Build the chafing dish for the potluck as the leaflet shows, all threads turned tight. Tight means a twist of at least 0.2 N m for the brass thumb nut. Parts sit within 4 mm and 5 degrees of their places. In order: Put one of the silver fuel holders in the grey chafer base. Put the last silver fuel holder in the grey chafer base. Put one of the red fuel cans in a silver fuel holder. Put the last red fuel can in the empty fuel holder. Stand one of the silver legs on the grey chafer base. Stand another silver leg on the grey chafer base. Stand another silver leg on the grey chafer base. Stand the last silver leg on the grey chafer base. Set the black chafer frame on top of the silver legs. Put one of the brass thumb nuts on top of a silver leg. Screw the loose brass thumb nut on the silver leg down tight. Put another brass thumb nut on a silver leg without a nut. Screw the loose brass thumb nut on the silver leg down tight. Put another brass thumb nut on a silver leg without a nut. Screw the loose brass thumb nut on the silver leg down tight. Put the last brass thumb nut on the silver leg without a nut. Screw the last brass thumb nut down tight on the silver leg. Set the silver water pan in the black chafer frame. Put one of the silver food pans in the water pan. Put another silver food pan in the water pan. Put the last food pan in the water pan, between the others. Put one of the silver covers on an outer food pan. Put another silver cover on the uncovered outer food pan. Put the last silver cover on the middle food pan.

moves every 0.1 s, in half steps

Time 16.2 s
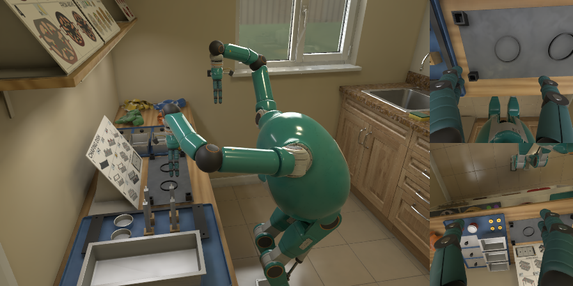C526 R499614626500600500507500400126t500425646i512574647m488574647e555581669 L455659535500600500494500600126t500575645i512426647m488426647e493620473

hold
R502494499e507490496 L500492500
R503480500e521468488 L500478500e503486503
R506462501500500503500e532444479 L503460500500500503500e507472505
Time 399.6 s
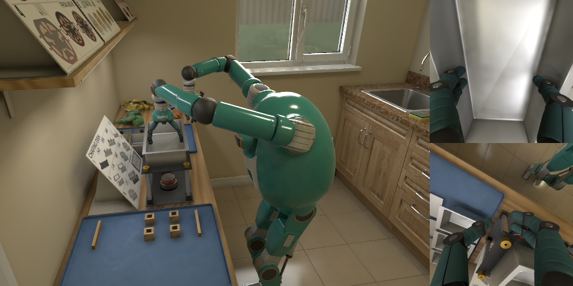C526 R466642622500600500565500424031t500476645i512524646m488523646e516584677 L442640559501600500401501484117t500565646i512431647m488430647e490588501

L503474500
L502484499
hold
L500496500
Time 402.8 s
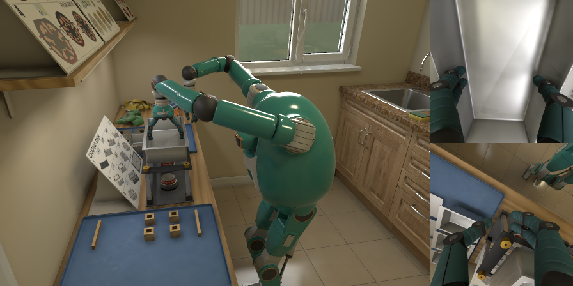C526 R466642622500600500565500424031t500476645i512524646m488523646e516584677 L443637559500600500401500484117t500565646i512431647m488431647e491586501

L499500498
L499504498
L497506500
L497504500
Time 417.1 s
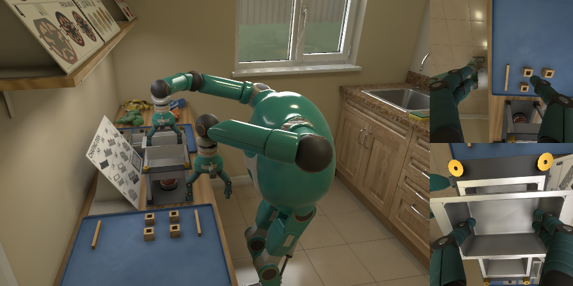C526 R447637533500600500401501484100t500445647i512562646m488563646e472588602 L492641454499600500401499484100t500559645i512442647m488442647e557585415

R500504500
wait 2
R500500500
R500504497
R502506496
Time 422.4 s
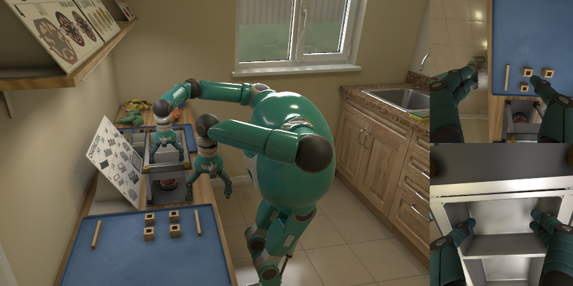C526 R447655531501600500401501484095t500445646i512557646m488557646e470597602 L492641454499600500401499484100t500559645i512442647m488442647e557585415

R500484500t500504501i500495501m500494501
R500472500t500511501i500490501m500489501
R500458500t500517500i500486501m500486501
R500448500t500514499i500488500m500488500
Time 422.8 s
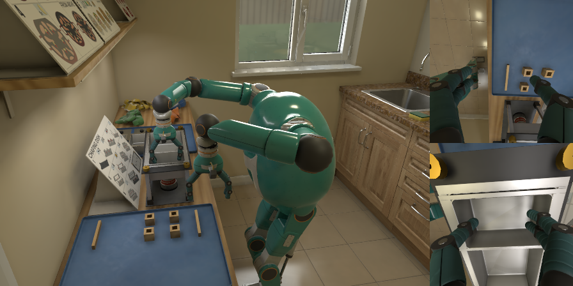C526 R447649531501600500401501484078t500454646i512549647m488548647e471594602 L492641454499600500401499484100t500559645i512442647m488442647e557585415

R501444502t500491499i500505499m500506499
R501452502
R500462500m500510500
R500474500
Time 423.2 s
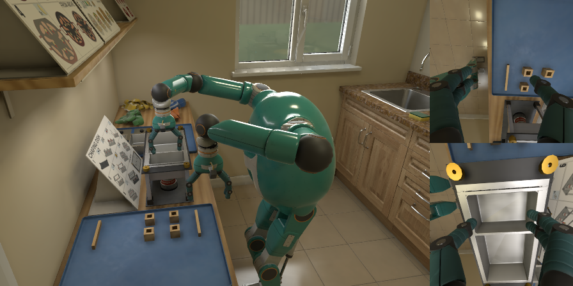C526 R447639531501600500401501485089t500446646i512552646m488552646e472589601 L492641454499600500401499484100t500559645i512442647m488442647e557585415

R502486499
hold
hold
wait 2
B499498503
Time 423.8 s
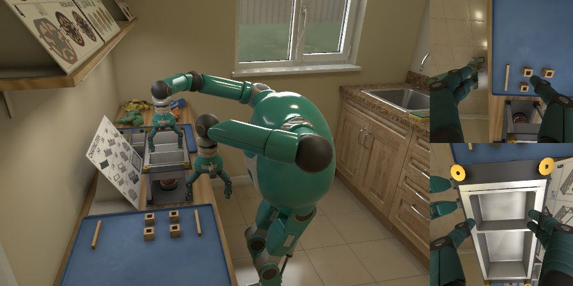C526 R447637531501600500401501485092t500445646i512554646m488554647e472588601 L492641454499600500401499484100t500559645i512442647m488442647e557585415

B498495508
B496490513
R500500503 B495486518
B494483524
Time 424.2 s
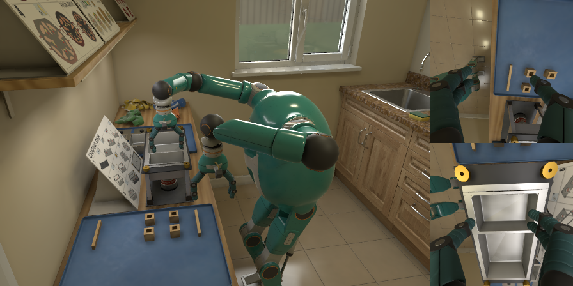C526 R449637530501600500402501481092t500445646i512554646m488554647e471588601 L497641455499600500402499480100t500559645i512442647m488442647e563585419

B492480529
R500500500 B491476533
B490473537
B489470541
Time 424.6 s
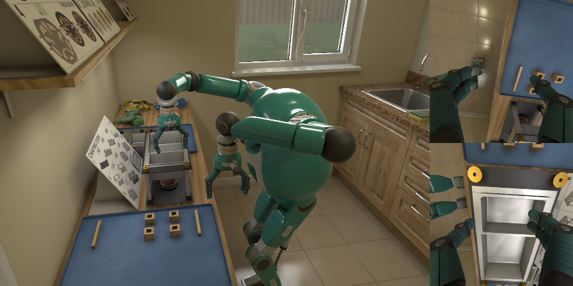C526 R454637529501600500404501471092t500445646i512554646m488554647e469588602 L509641459499600500404499471100t500559645i512442647m488442647e578585430

B488468545
B488466548
B488464550
B487462552
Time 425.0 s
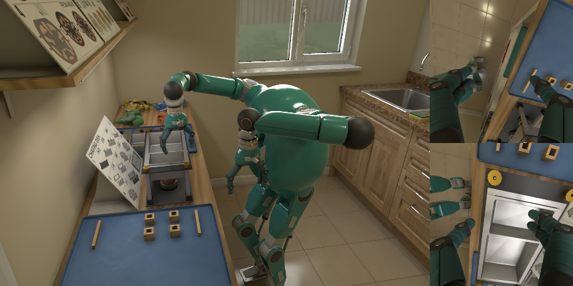C526 R461637529501600500409501458092t500445646i512554646m488554647e465588603 L525641467499600500410499457100t500559645i512442647m488442647e598585448

B487462553
B486462554
B486461554
B487461554
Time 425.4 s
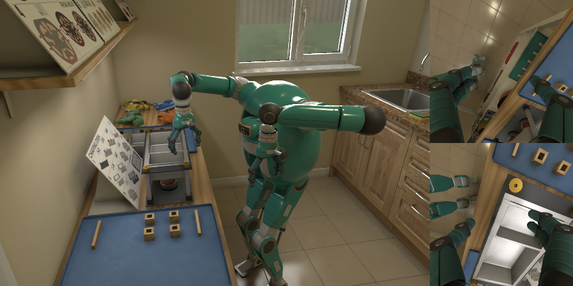C526 R468637529501600500417501444092t500445646i512554646m488554647e461588603 L542641479499600500418499443100t500559645i512442647m488442647e617585472

B487462553
B487463551
B487465549
B488467547
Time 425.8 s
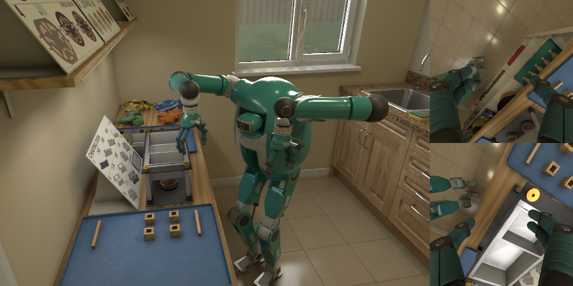C526 R475637531501600500427501431092t500445646i512554646m488554647e456588603 L556641493499600500428499431100t500559645i512442647m488442647e631585498

B489469544
B490471540
B490474536
B491477532
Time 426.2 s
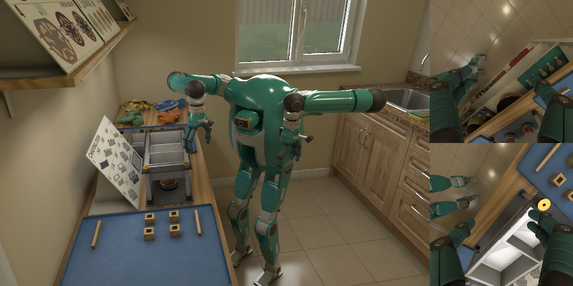C526 R481637533501600501436501423092t500445646i512554646m488554647e453588602 L566641505499600500437499423100t500559645i512442647m488442647e640585519

B493480527
B494484522
B495488517
B497492512
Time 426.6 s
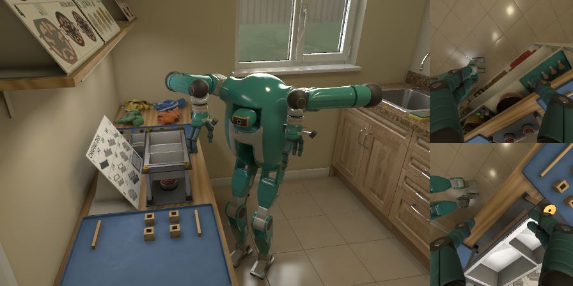C526 R484637535501600501442501419092t500445646i512554646m488554647e451588601 L570641513499600500442499418100t500559645i512442647m488442647e643585532

B498496506
hold
hold
hold
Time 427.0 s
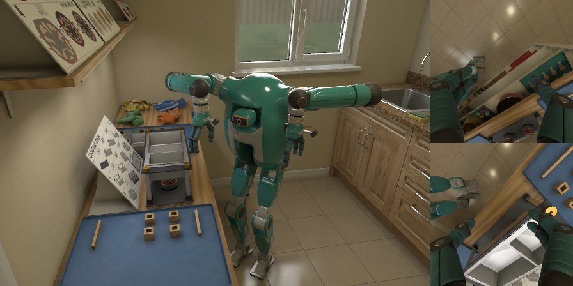C526 R484637535501600501443501418092t500445646i512554646m488554647e451588601 L571641514499600500443499418100t500559645i512442647m488442647e644585534

hold
hold
R486500517500510500500
R468500534500524500500
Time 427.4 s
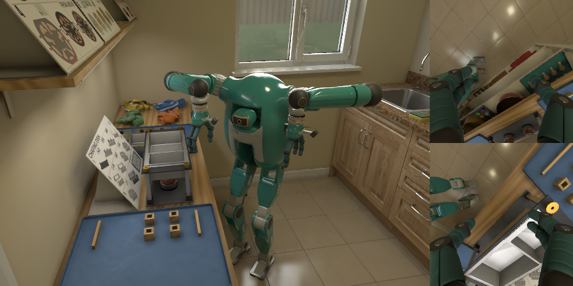C526 R482637537501600500438501421092t500445646i512554646m488554647e450588602 L571641514499600500443499418100t500559645i512442647m488442647e644585534

R451500551500536500500
R440500565500544500500
R432500574500550500500
R427500578502554499500
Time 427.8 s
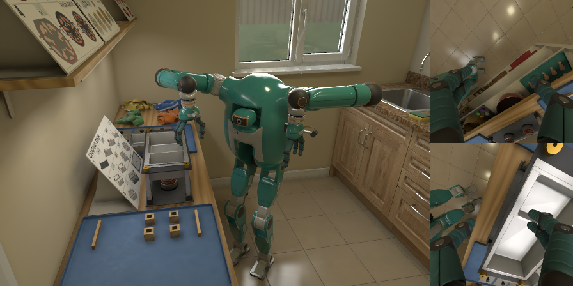C526 R469637552501600499415500447092t500445646i512554646m488554647e437587616 L571641514499600500443499418100t500559645i512442647m488442647e644585534

R424500581502556499500
R424500581503556500500
R425500579503554500500e464490594
R425500579500554500500e471490597
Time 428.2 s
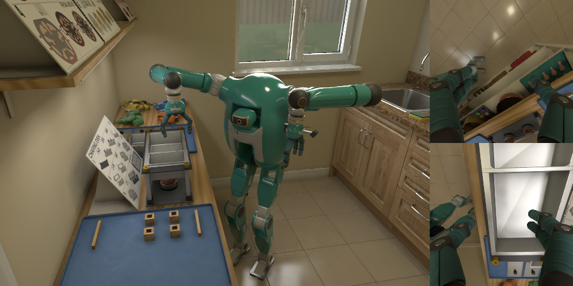C526 R452637569501600499401501486092t500445646i512554646m488554647e427586637 L571641514499600500443499418100t500559645i512442647m488442647e644585534

R425500579500556500500e476496597
R425500582503556500500e485494595
R425500579503554500500
R425500579500554500500
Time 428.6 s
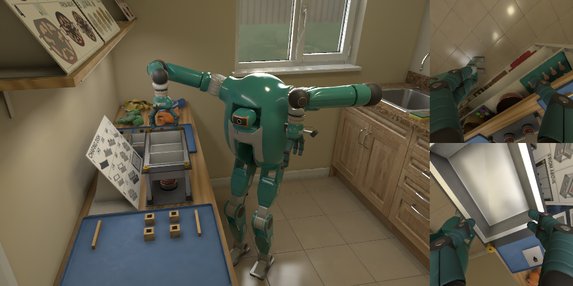C526 R436637587500600499404501528092t500445646i512554646m488554647e423585658 L571641514499600500443499418100t500559645i512442647m488442647e644585534

R424502581500556500500
R424498581500556500500
R425500579503554500500
R425500579503554500500
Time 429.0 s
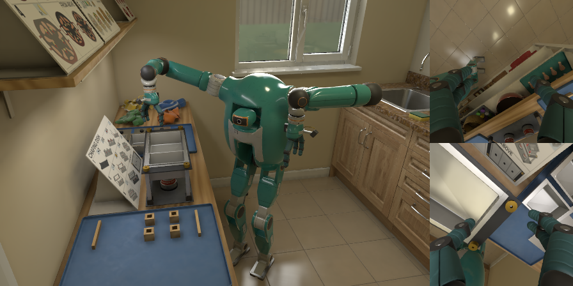C526 R419637604500600499424501565092t500445646i512554646m488554647e424585677 L571641514499600500443499418100t500559645i512442647m488442647e644585534

R424502581501556502500
R424504581500556500500
R427516578500554500500
R430530573500550500500
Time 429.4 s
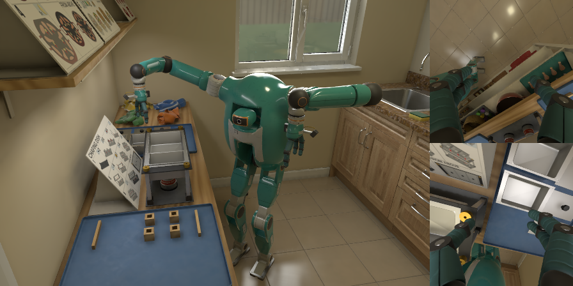C526 R403639622500600499457501590092t500445646i512554646m488554647e428586691 L571641514499600500443499418100t500559645i512442647m488442647e644585534

R437550565501546502500
R446568557503540500500
R460576540500528500500
R475576526500518500500
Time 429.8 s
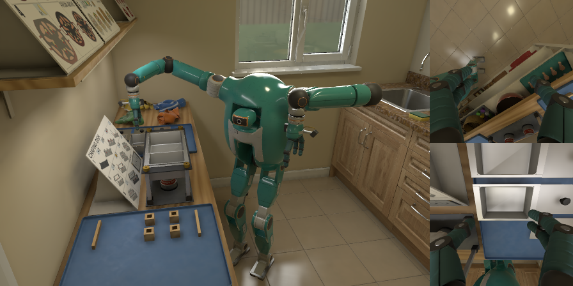C526 R393654632500600500481500598092t500445646i512554646m488554647e430588697 L571641514499600500443499418100t500559645i512442647m488442647e644585534

R486568514501510502500
R492560506
R498546501498502501500
R500532500
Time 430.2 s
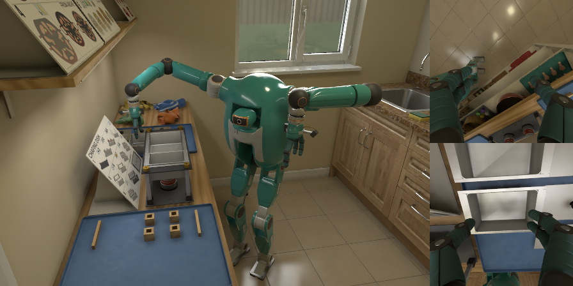C526 R391666634500600500485500599092t500445646i512554646m488554647e429590696 L571641514499600500443499418100t500559645i512442647m488442647e644585534

R500516500
R500506500
hold
hold
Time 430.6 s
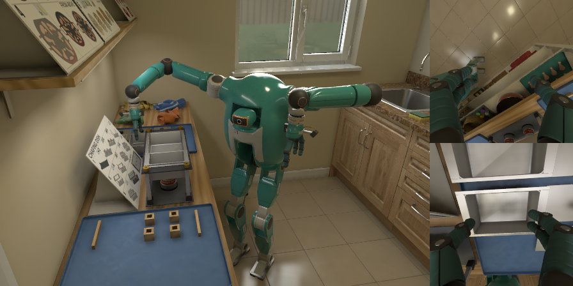C526 R391667634500600500485500599092t500445646i512554646m488554647e429590696 L571641514499600500443499418100t500559645i512442647m488442647e644585534

R500512503
R497528505
R497540505
R498542504
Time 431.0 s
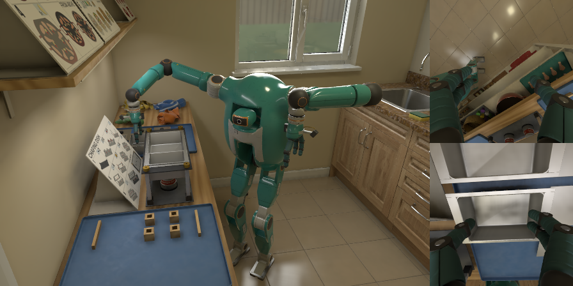C526 R391674635500600500485500599092t500445646i512554646m488554647e428591695 L571641514499600500443499418100t500559645i512442647m488442647e644585534

R500540503
R500534500e494504487
R500528500
R500520500
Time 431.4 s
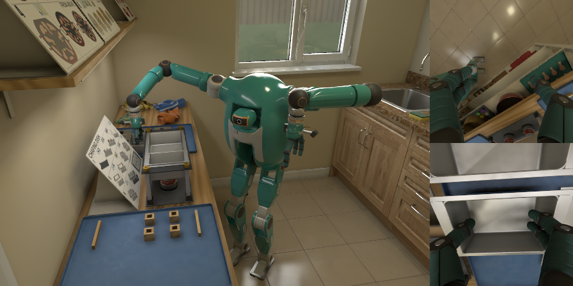C526 R391681635500600500485500599092t500445646i512554646m488554647e427592694 L571641514499600500443499418100t500559645i512442647m488442647e644585534

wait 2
R500500500
hold
Rt500496500i500505500m500506500
Rt500502502
Rt500498501i500511498m500510498
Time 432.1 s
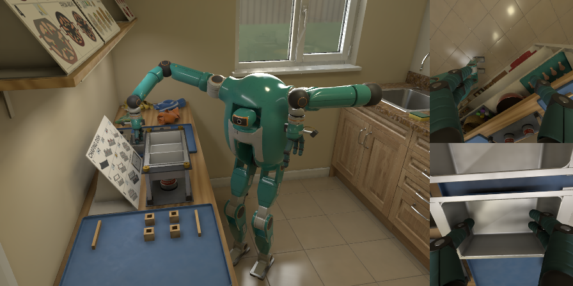C526 R391682635500600500485500599097t500443646i512556646m488557647e427593693 L571641514499600500443499418100t500559645i512442647m488442647e644585534

Rt500497501i500510498m500511498
Rt500495500i500509498m500511497
Rt500493499i500510498m500511497
Rt500489498i500511497m500511497
Rt500486497i500511497
Rt500486496i500511496m500511496
Rt500486496
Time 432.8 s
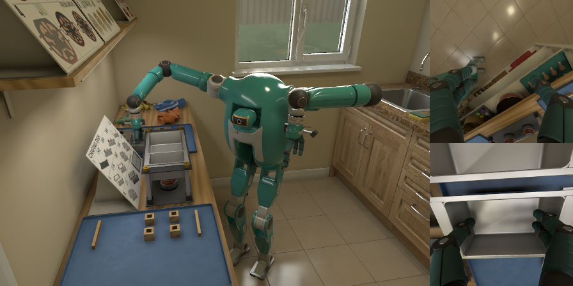C526 R391682635500600499485501599100t500445648i512561646m488562647e427592694 L571641514499600500443499418100t500559645i512442647m488442647e644585534

Rm500511496
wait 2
R500482500
R500462500
R500438500
